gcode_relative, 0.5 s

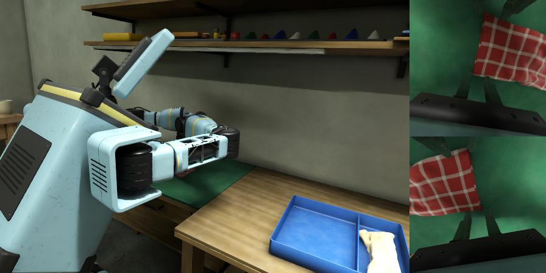R 507 22 48, 0 7 -100, 22 -97 -7, 30. L 628 51 48, -3 7 -100, -20 98 8, 29. Base. Camera -281 -788 513, 73 63 -27, 66 -75 5

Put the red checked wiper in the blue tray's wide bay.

T1 G91 G1 X-2.4 Y-0.9 Z-29.2 A0.1 B0.2 C0.5 S29.8
T2 G91 G1 X0.4 Y-1.9 Z-28.7 A0.6 B-0.7 C0.0 S28.9
M100 (base) -0.1 -0.3 0.0
